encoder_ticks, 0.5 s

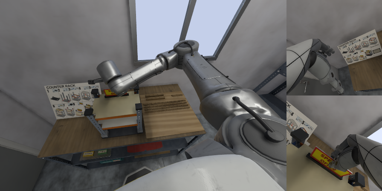R joints 83 42 -83 124 47 -93 112, 605 -35 1182, 4 0 -100, 98 -18 4, 1, tips 17 42 135, 24 60 136, 6 59 135, -12 58 132. L joints 44 96 -8 121 90 -87 42, 536 443 1433, 0 0 -100, -100 0 0, 104, tips 9 10 133, 25 -112 135, 7 -113 135, -11 -113 131. Torso joints 901. Base. Head -23 47. Camera 129 -28 1599, 63 -27 -73, -39 -92 0
2991,2528,1098,3461,2580,985,3318,1,17,42,135,24,60,136,6,59,135,-12,58,132,2547,3135,1955,3419,3076,1064,2527,104,9,10,133,25,-112,135,7,-113,135,-11,-113,131,901,0,0,2048,1789,2582

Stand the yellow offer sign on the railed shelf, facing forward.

2991,2528,1098,3461,2579,985,3319,17,16,34,135,25,68,136,6,67,135,-12,67,132,2547,3135,1955,3419,3076,1064,2527,104,9,10,133,25,-112,135,7,-113,135,-11,-113,131,901,0,0,2048,1787,2582
